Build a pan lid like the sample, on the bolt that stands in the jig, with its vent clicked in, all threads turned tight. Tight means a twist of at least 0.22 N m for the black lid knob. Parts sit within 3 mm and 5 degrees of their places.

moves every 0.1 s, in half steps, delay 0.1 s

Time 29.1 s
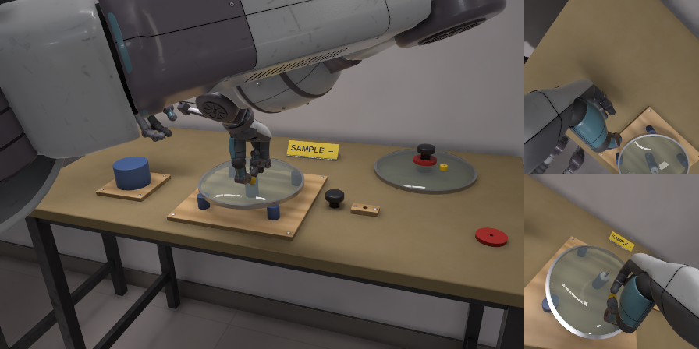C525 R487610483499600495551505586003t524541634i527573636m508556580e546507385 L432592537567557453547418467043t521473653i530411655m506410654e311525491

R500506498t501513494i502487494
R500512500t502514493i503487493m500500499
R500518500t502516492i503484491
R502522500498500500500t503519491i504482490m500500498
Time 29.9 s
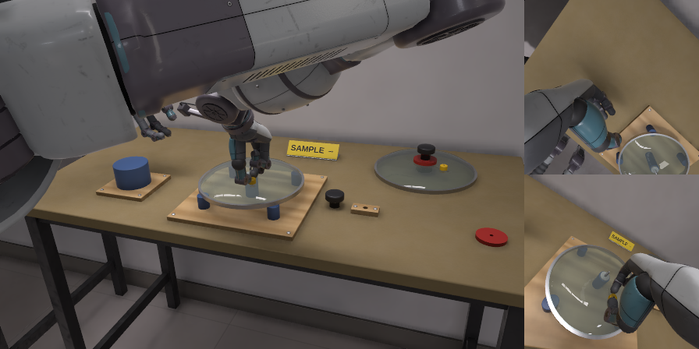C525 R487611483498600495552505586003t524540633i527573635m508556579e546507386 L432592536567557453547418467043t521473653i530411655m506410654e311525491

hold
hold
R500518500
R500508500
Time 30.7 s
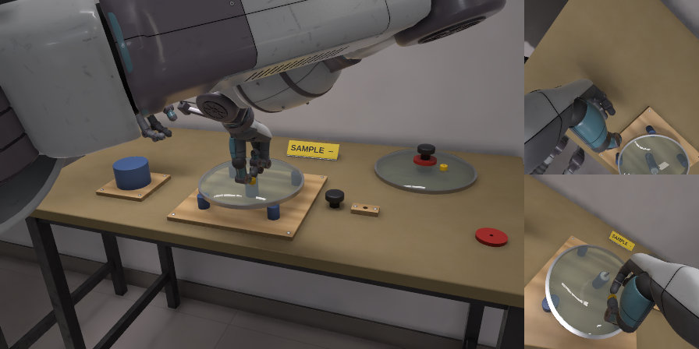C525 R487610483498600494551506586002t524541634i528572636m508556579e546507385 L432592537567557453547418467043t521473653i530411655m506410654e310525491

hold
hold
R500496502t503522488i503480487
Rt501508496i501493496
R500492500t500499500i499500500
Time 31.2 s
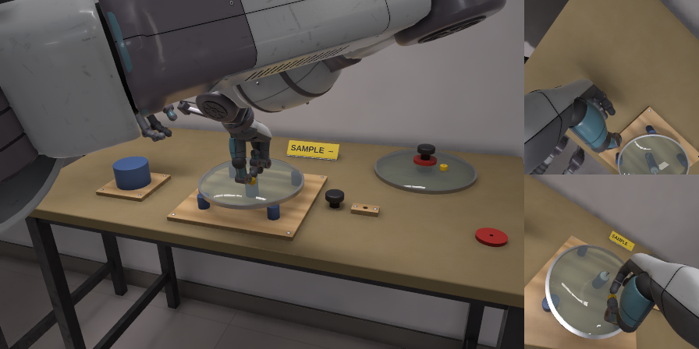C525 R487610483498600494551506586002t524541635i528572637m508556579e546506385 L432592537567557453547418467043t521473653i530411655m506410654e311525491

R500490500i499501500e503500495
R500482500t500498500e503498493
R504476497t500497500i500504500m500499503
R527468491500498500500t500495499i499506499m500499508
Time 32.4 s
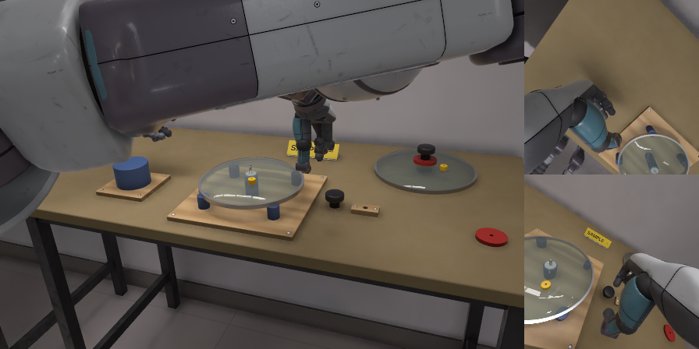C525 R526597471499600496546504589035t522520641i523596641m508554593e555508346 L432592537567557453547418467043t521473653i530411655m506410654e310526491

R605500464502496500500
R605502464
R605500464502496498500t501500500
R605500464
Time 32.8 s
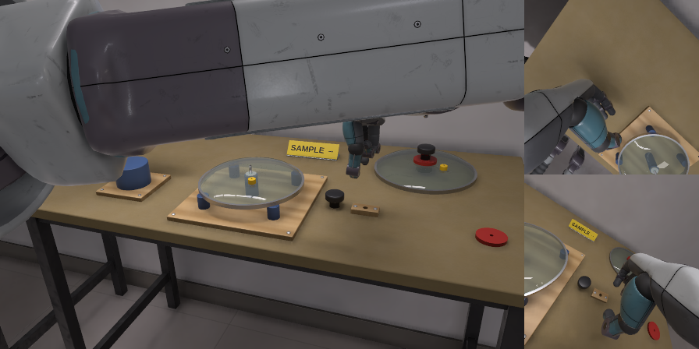C525 R549597464499600497544503590035t522520640i523597642m508554593e556513331 L432592537567557453547418467043t521473653i530411655m506410654e310526491

R605502462500496500500
R603506464502496500500
R603514464502496500500
R603522464
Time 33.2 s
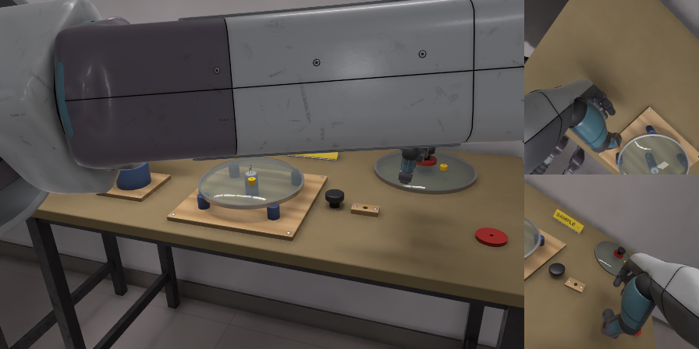C525 R571599456499600498541502591035t523520640i523597642m508554593e555517321 L432592537567557453547418467043t521473653i530411655m506410654e310526491

R602528466502496498500
R598536467502496498500
R595544466
R588548469502496500500e502510510 Le502500500
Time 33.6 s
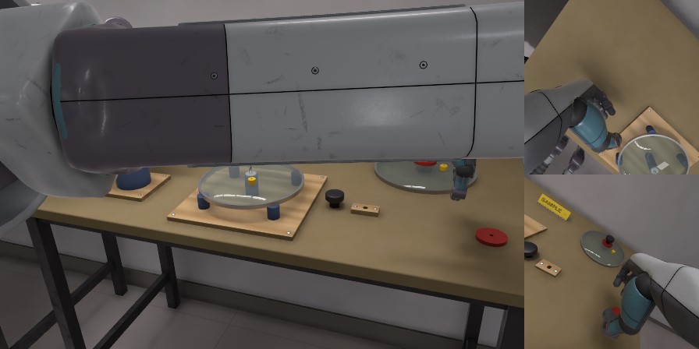C525 R593606450500600499539501592035t523520640i523597642m508554593e555518320 L432592537567557453547418467043t521473653i530411655m506410654e310526491

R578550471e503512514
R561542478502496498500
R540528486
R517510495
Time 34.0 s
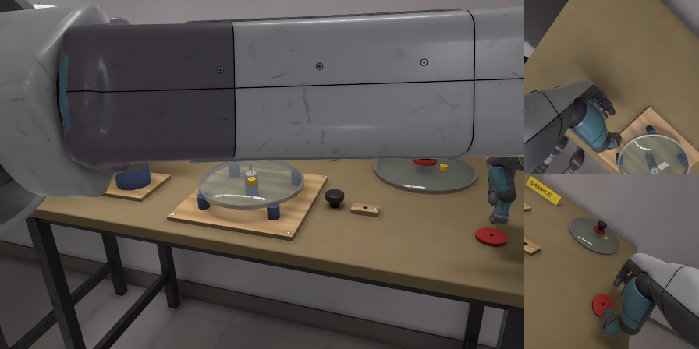C525 R606615445500600500536500593035t523520640i523597642m508554593e555520323 L432592537567557453547418467043t521473653i530411655m506410654e310526491

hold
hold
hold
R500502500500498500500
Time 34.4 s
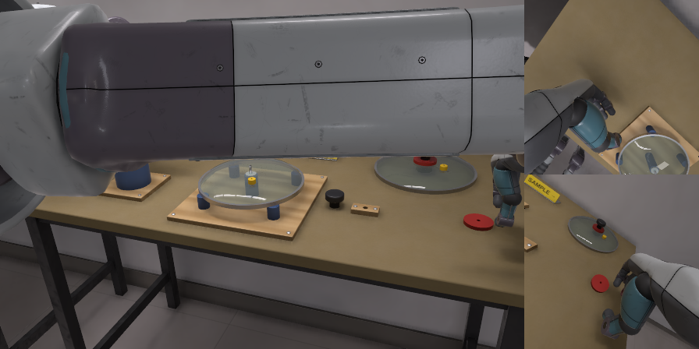C525 R607615445500600500536500593035t523520640i523597642m508554593e555520323 L432592537567557453547418467043t521473653i530411655m506410654e310526491

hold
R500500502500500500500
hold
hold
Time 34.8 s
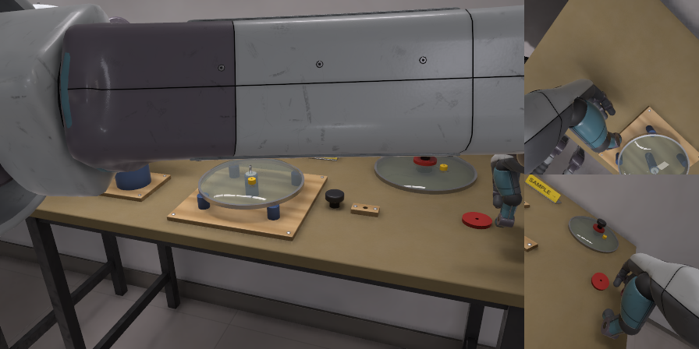C525 R607615445500600500535500593035t523520640i523597642m508554593e555520324 L432592537567557453547418467043t521473653i530411655m506410654e310526491

R498498523
R499496547
R498498564
R498500564
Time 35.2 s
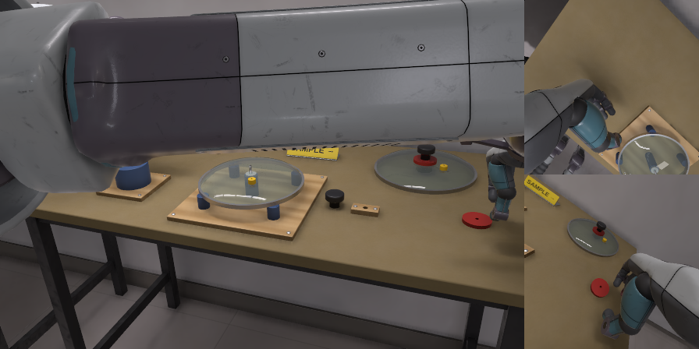C525 R606615455500600500535500594035t523520640i523597642m508554593e556518332 L432592537567557453547418467043t521473653i530411655m506410654e310526491

R497500549
R498500533
R501500514
R501500504
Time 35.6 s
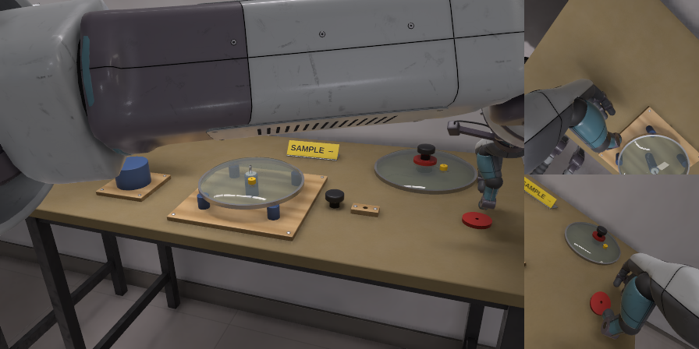C525 R606615461500600500536500593035t523520640i523597642m508554593e556517340 L432592537567557453547418467043t521473653i530411655m506410654e310526491

hold
hold
hold
R498514500
R498530500
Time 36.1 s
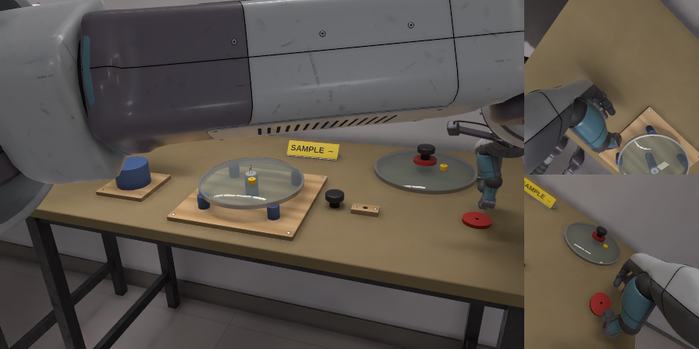C525 R606616461500600500536500593035t523520640i523597642m508554593e556517341 L432592537567557453547418467043t521473653i530411655m506410654e310526491

R498544500
R498546502
R498540502
R500528500
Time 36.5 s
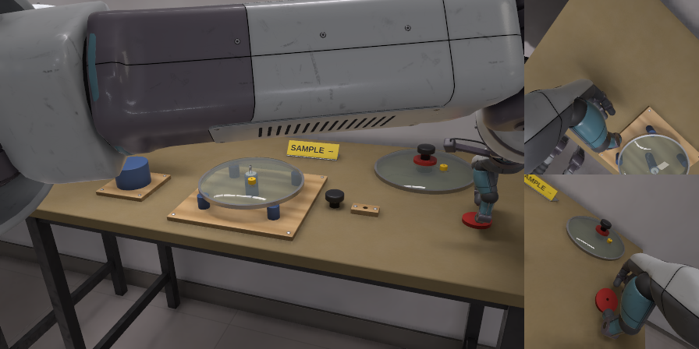C525 R606625462500600500536500593035t523520640i523597642m508554593e556519345 L432592537567557453547418467043t521473653i530411655m506410654e310526491

R500520500
R500514500
hold
hold
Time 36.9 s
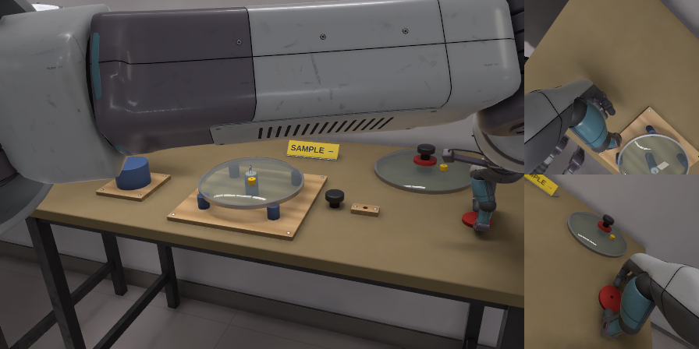C525 R605628462500600500536500593035t523520640i523597642m508554593e556520346 L432592537567557453547418467043t521473653i530411655m506410654e310526491

hold
Rt501504494i501496494
Rt501505493i501495493
Rt501505494i501495495
R500498500t501503498i501497499
Rt500500503i500498500
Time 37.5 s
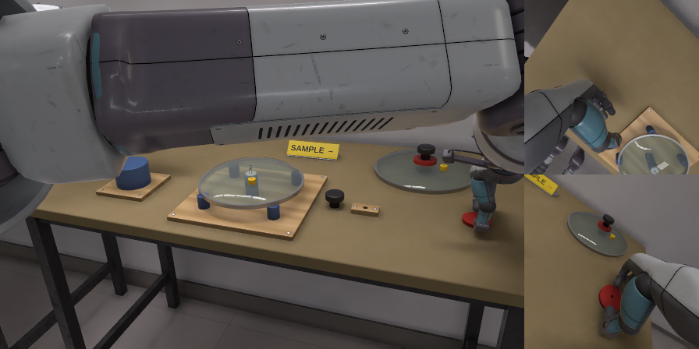C525 R606628462500600500536500593029t524524634i524593636m508554593e556520346 L432592537567557453547418467043t521473653i530411655m506410654e310526491

Rt500501502i501496499m500500497
Rt500504501i501494498m500499496
Rt500505500
Rt500506498m500500496
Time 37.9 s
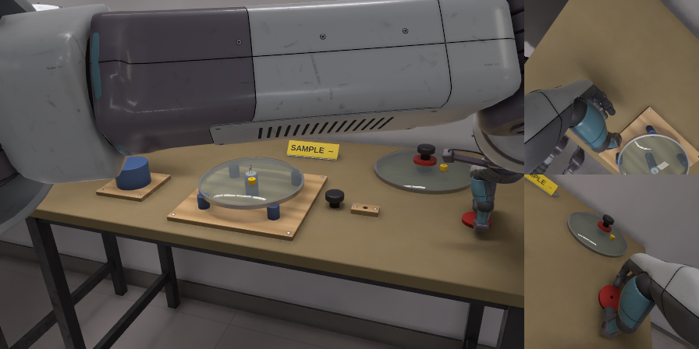C525 R605628462500600500536500593029t524523636i525592636m508554590e556520346 L432592537567557453547418467043t521473653i530411655m506410654e310526491

R500494500t500507496i500494498m500500496
R500482500i501494498m500500496
R494460503t500507497m500500496
R485442505
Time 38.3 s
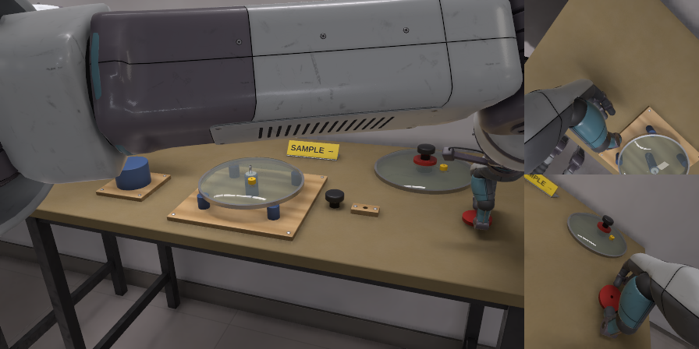C525 R605626461500600500536500593029t524523635i524593636m508554585e556518344 L432592537567557453547418467043t521473653i530411655m506410654e310526491

R462430513t500506498m500500496
R439426520
R420432527m500501497
R412444529
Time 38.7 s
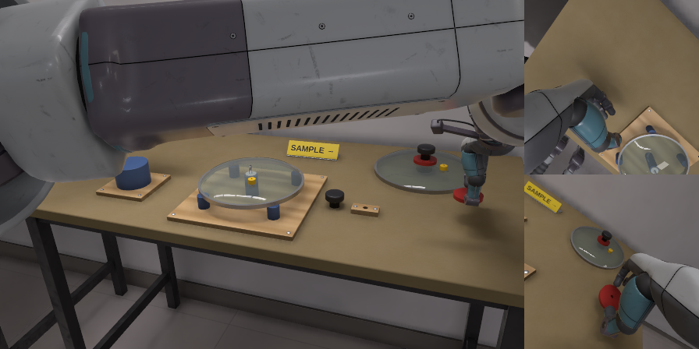C525 R596611465501600500536499593029t524523635i525593636m509554581e556512338 L432592537567557453547418467043t521473653i530411655m506410654e310526491

R406456532498502502500
R402464533m500501499
R400474533500502500500
R398482534e499490516
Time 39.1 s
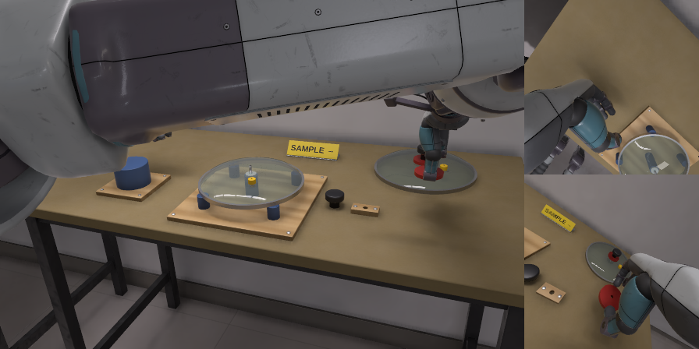C525 R575601471500600500537500593030t524523635i525593636m508555579e555507339 L432592537567557453547418467043t521473653i530411655m506410654e311526491

R397490534
R397494534
R397498536500500502500
R397500534
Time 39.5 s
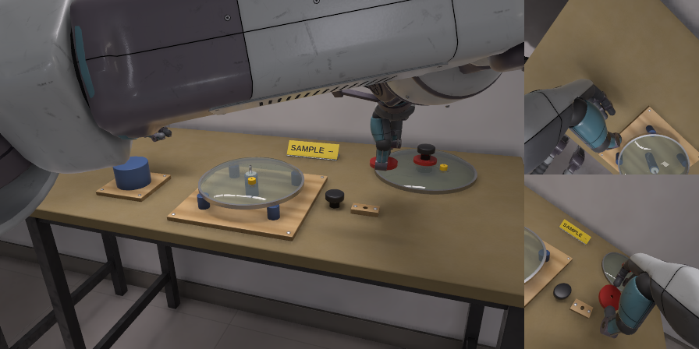C525 R553599477501600500537500593030t524523635i525593636m508556579e555504347 L432592537567557453547418467043t521473653i530411655m506410654e311526491

R397502534498502502500e494488554
R397500534
R397500534
R395500534
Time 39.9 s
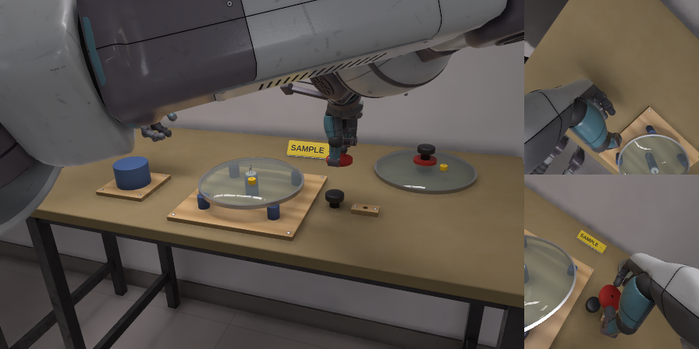C525 R530599484500600500539500592030t524523635i525593636m508556579e553501359 L432592537567557453547418467043t521473653i530411655m506410654e310526491

R395500534e483490572
R397500536500502500500e480492577
R397502534e476494580
R398502534
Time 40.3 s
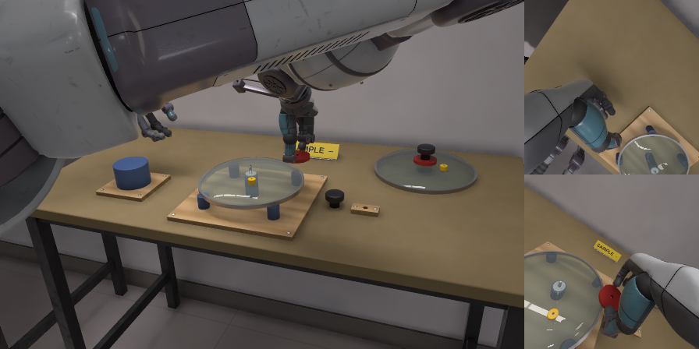C525 R508599491500600500539500592030t524523635i525593636m508556579e548499376 L432592537567557453547418467043t521473653i530411655m506410654e311526491

R406510530
R420512527502500500500
R444518517
R467520510
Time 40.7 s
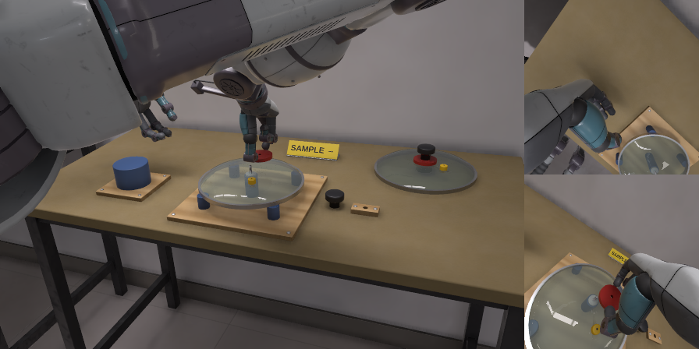C525 R489602497500600500540500592030t524523635i525593636m508556579e542498390 L432592537567557453547418467043t521473653i530411655m506410654e311526491

R487514505
hold
hold
hold
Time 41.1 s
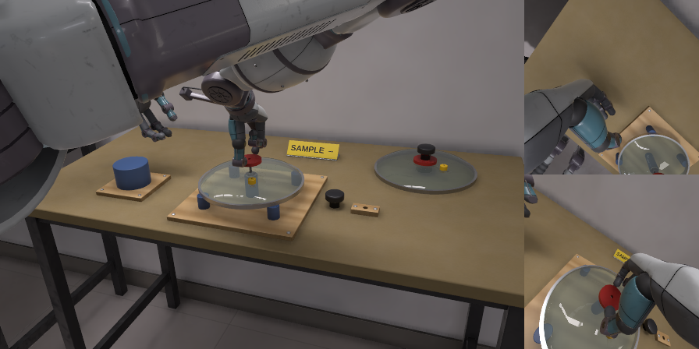C525 R486604498500600500540500592030t524523635i525593636m508556579e541499392 L432592537567557453547418467043t521473653i530411655m506410654e311526491

hold
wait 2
R502502498
R501504496
R502508498
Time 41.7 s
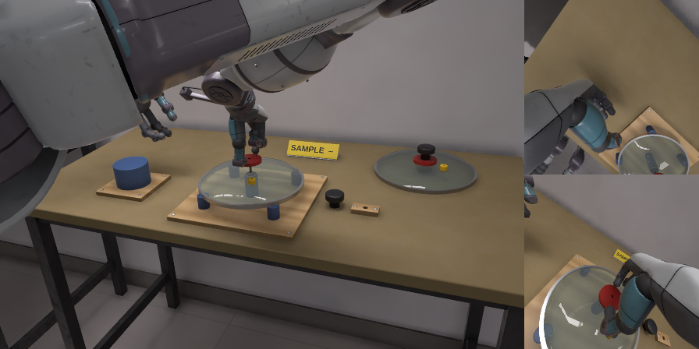C525 R486604498500600500540500592030t524523635i525593636m508556579e541499392 L432592537567557453547418467043t521473653i530411655m506410654e310526491

R500510500
R500512500
R500512500
R500514500
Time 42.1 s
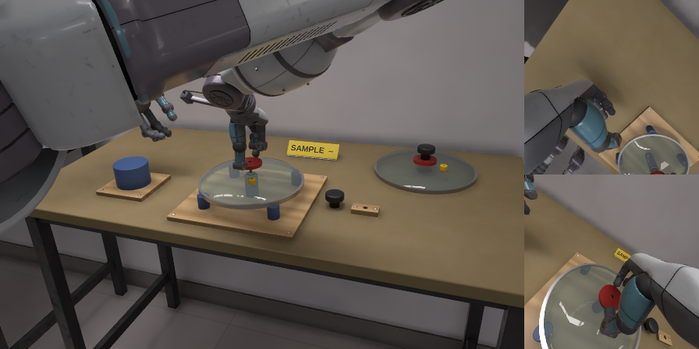C525 R486606498500600500540500592030t524523635i525593636m508556579e541500392 L432592537567557453547418467043t521473653i530411655m506410654e310526491

R500516500
R500516500
R500514500
R500508500
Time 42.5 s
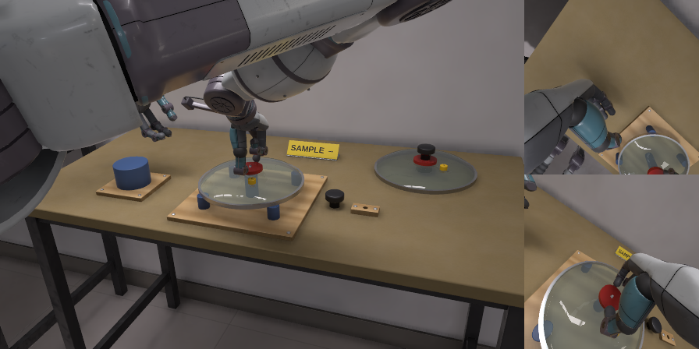C525 R486610498500600500540500592030t524523635i525593636m508556579e541502393 L432592537567557453547418467043t521473653i530411655m506410654e310526491

hold
hold
Rt500505499i500495499
R500496500t500502500i500498500
R500490500t500500501i500500501
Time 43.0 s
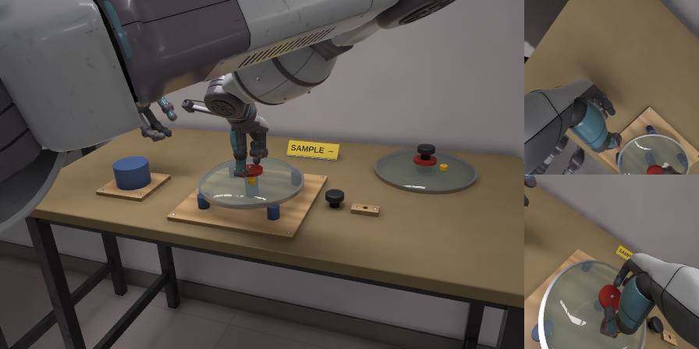C525 R486610498500600500540500592030t524523635i524593636m508556579e541502393 L432592537567557453547418467043t521473653i530411655m506410654e310526491

R498480500t500499502i500501502
R498460500i500502502
R500442500t499496505i499504505m500499504e503476483
R500444500t497497505i498504506m500499508
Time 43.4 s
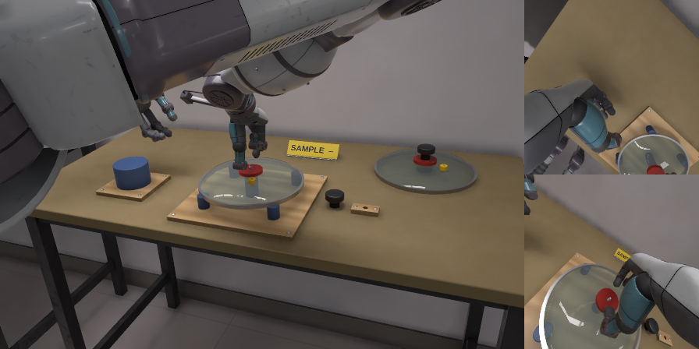C525 R486600498500600501540499592034t523521639i524596640m508555581e542498391 L432592537567557453547418467043t521473653i530411655m506410654e311526491

R502458500m500498509
R500480500t499499502m500500508
Ri500500501m500500506
Rt501499501
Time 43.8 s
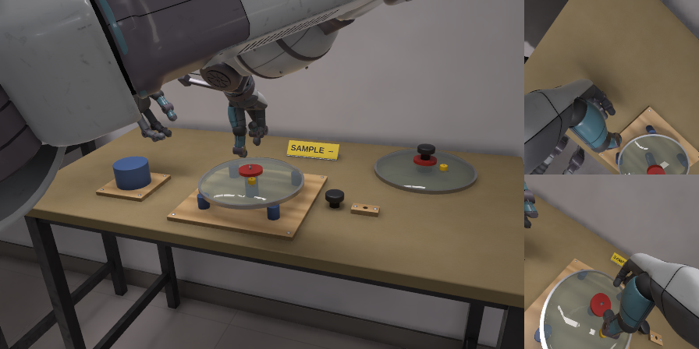C525 R486596498500600500540500592036t522519642i523598644m508554590e542495390 L432592537567557453547418467043t521473653i530411655m506410654e311526491

Rm500500502
Rt501499500
Rt501497503i501504504m500500506
Rt503487508i503515509m499506527
Rt501478510i504525510m498535553
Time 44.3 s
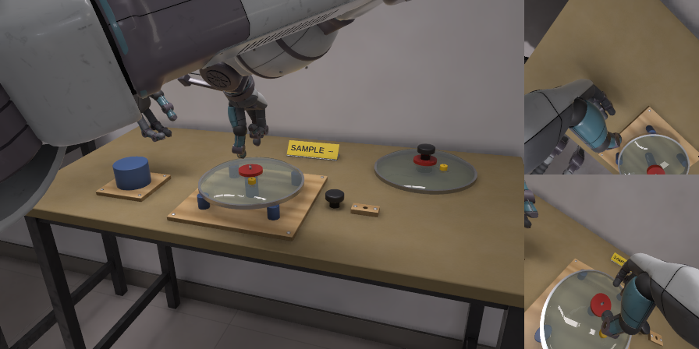C525 R486596498500600500540500592045t523514646i523604649m509554602e542495390 L432592537567557453547418467043t521473653i530411655m506410654e311525491

Rt495475506i507524505m499563553
Rt498482502i507511501m500566532
Rt501491500i507506499m503541508
Rt501496499m502520500
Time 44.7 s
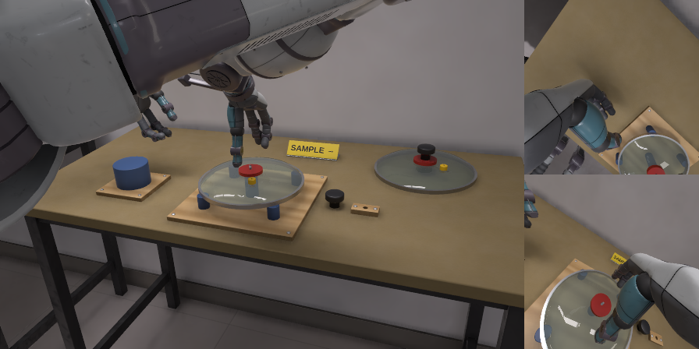C525 R486596498500600500540500592116t522488652i532627654m507622655e542495390 L432592537567557453547418467043t521473653i530411655m506410654e311525491

hold
hold
hold
R529500492500494500500t500504501i500497501m500498500
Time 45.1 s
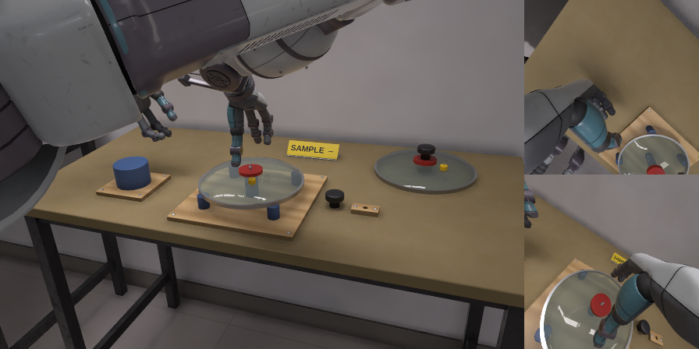C525 R486596498500600500540500592119t522486652i534630654m509630654e542495390 L432592537567557453547418467043t521473653i530411655m506410654e311525491

R558500485500488500500t500508502i500493501m500495500
R583500476500486500500t500511502i500490501m500491501
R594500472500484500500t500512501i500490500m500490500e530512421
R598502471500484502500i500490500m500489500e529518417
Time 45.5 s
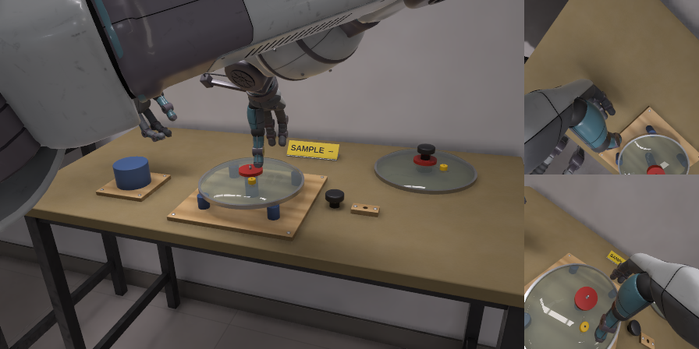C525 R502596494501600500530500595103t522497653i534619655m509621655e548497376 L432592537567557453547418467043t521473653i530411655m506410654e311526491

R599508473500484502500i500490500m500489500
R597516475500486500500t500497499i500490500m500489500
R591532475500486500500t500487498i500490500m500489500
R581540476500484500500i500490500m500489500
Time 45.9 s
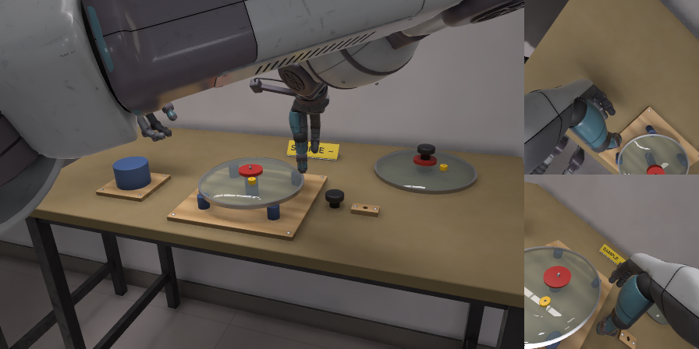C525 R522600488500600500519500598089t521497654i534606655m509607654e552500362 L432592537567557453547418467043t521473653i530411655m506410654e310526491

R570542481500484500500t500493499i500489500m500489500
R550536486500486500500t499500500i500501500m500499500e505516485
R531526492500486500500t500507501i500501500m500500499e504514489
R514512497t500501500i500498500m500498500
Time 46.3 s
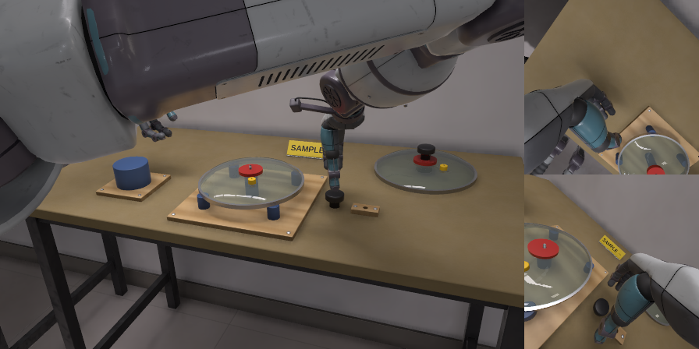C525 R534608485500600500506500600086t521495654i534601655m509601654e553503358 L432592537567557453547418467043t521473653i530411655m506410654e310526491

R504504499t500502500m500495500
Rt500503499i500495499
Rt500508500i500497500m500496500
Rt500510500i500498500
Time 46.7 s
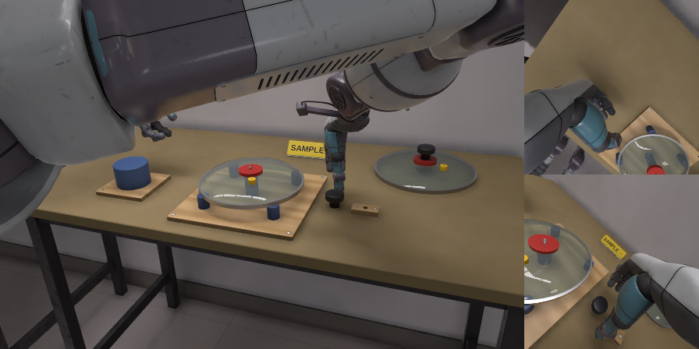C525 R534608485500600500506500600077t521498654i534595654m509596654e553503358 L432592537567557453547418467043t521473653i530411655m506410654e310526491

Rt500510500
Rt500510500
Rt500510500
Rt500511500
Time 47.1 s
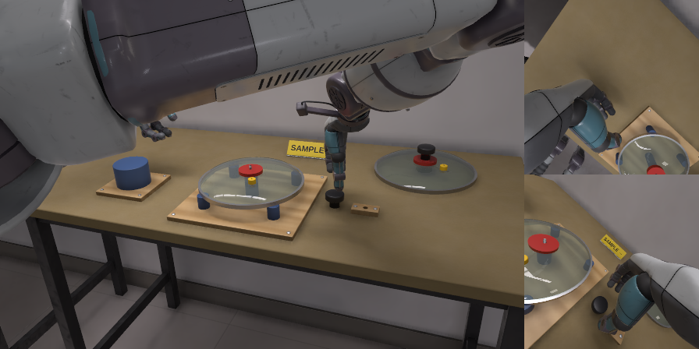C525 R534608485500600500506500600063t521511654i534595655m509594654e553503358 L432592537567557453547418467043t521473653i530411655m506410654e310526491

Rt500511500
Rt500501500i500498500m500499500
R500502500t500500499i500499500m501500500
R496514499t500502500
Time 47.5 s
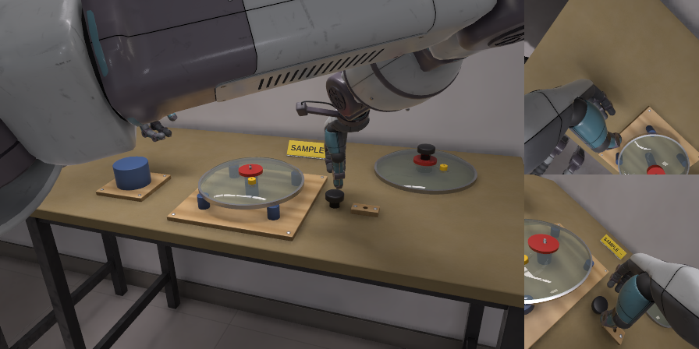C525 R534608485500600500506500600056t521517654i533593655m509593654e553504358 L432592537567557453547418467043t521473653i530411655m506410654e310526491

R493530497t500505500i500499500m500499500
R493540497t500508499i500498499m500498499
R496542499t500502500i500501500m500501500
R498538500
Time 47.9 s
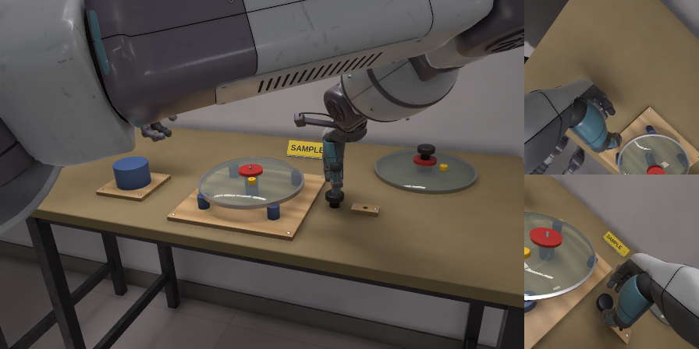C525 R533616485500600500506500600048t522524653i533592654m509593654e553506361 L432592537567557453547418467043t521473653i530411655m506410654e310526491

R500528500
R500520498
R500512500
hold
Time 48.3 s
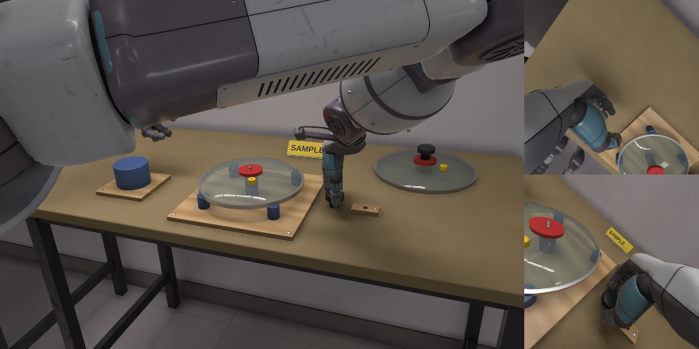C525 R533621485500600500506500600052t521522653i534594655m509594654e553508363 L432592537567557453547418467043t521473653i530411655m506410654e310526491

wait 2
Rt500504500i500496500m500497500
Rt500505500i500495500m500495500
Rt500505500i500495500
Rt500505500i500495500m500495500
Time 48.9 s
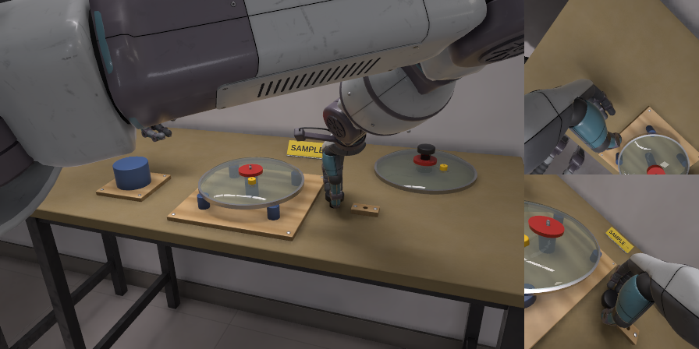C525 R533621485500600500506500600045t522525653i533590655m509591654e553508363 L432592537567557453547418467043t521473653i530411655m506410654e310526491

Rt500504500i500495500m500495500
Rt500504500i500494500m500495500
Rt500500499i500498500m500495500
Rt500506498i500497499m500498499
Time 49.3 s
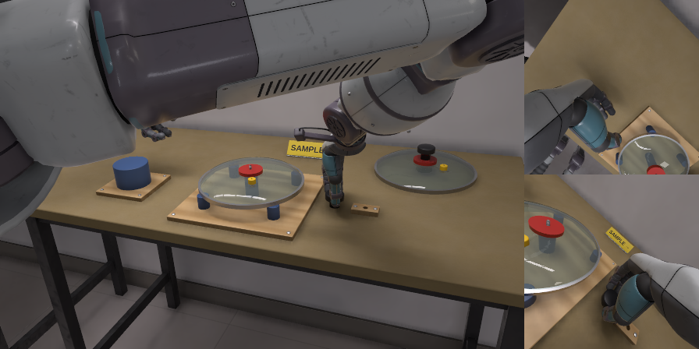C525 R533621485500600500506500600037t522528654i534585655m509586655e553508363 L432592537567557453547418467043t521473653i530411655m506410654e310526491

Rt501514497i499495498m500496498
Rt501520496i499493498m499494498
R500496500i499492498m499493498
R500488500i499491498
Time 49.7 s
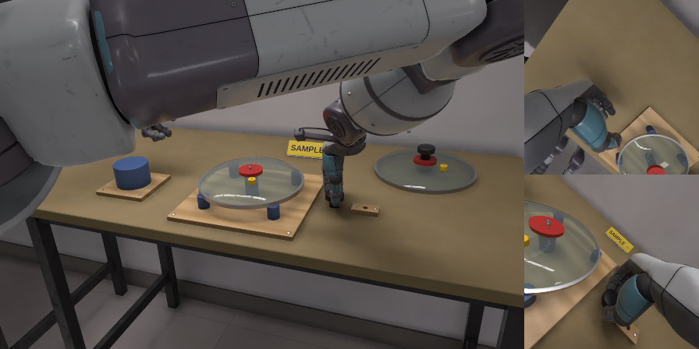C525 R533621485500600500506500600034t521531653i534585654m509586654e553508363 L432592537567557453547418467043t521473653i530411655m506410654e310526491

R500480498500492500500m500492497
R498474498500476498500
R494462503500468500500e497478496
R487450507500464500500
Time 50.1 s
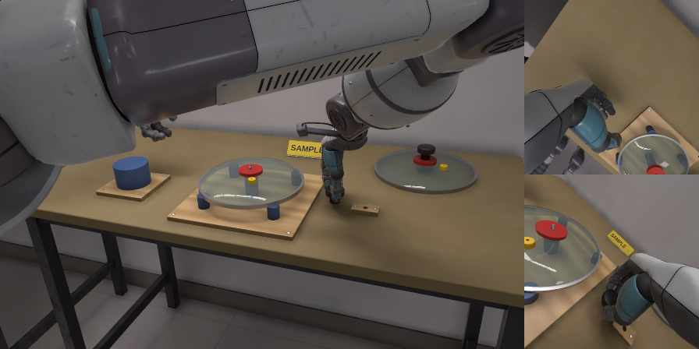C525 R533616485501600500495500600034t521531653i534585654m509586654e553504362 L432592537567557453547418467043t521473653i530411655m506410654e310526491

R479446508500464500500
R467444510500464502500
R458448512498464502500
R452454515498464500500
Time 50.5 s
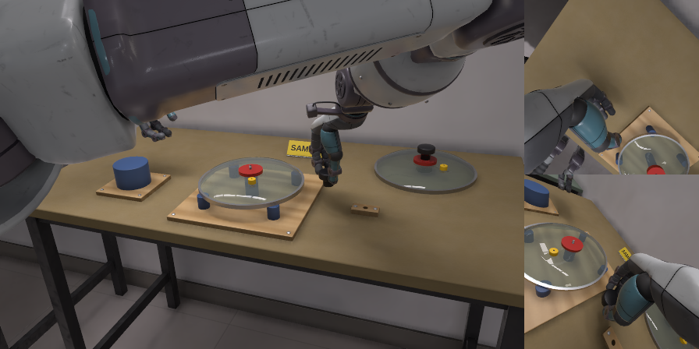C525 R527605486500600500469500595034t521531653i534585654m509586654e553504360 L432592537567557453547418467043t521473653i530411655m506410654e310526491

R448460516500464500500
R446464516500466500500
R446470516500466502500
R443474519500464502500
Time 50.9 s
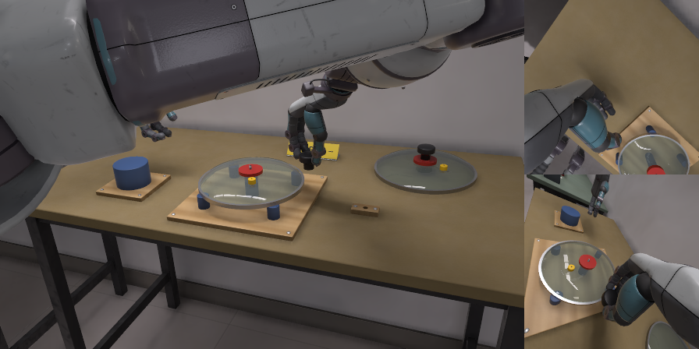C525 R516596490501600500445500584034t521531653i534585654m509586654e552505365 L432592537567557453547418467043t521473653i530411655m506410654e310526491

R441480519498464500500
R436486518498464500500
R436492518500466502500
R436498518500466502500
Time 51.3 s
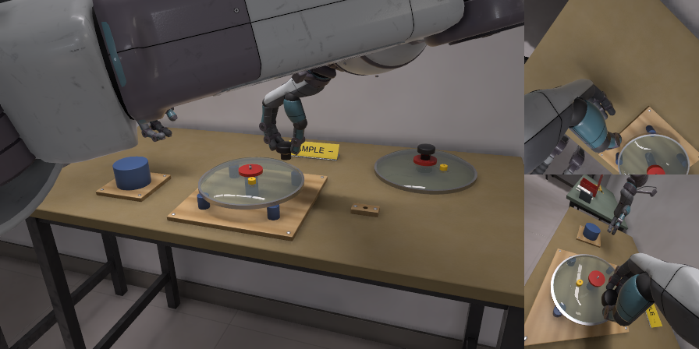C525 R503592493500600500425500566034t521531653i534585654m509586654e550506375 L432592537567557453547418467043t521473653i530411655m506410654e311526491

R438500518500464500500
R444506517500464500500
R454510515500466500500
R463516511498466500500
